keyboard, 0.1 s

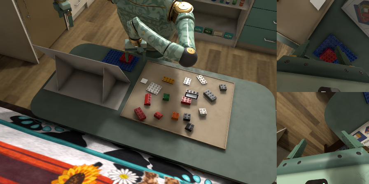R -392 774 1168, 0 100 0, 64 0 -77, 110. L 1 885 973, 0 100 -1, -100 0 -8, 80. Base. Camera 957, 2 77 64, 100 -2 0

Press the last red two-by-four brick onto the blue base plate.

L> d8 s10 q4
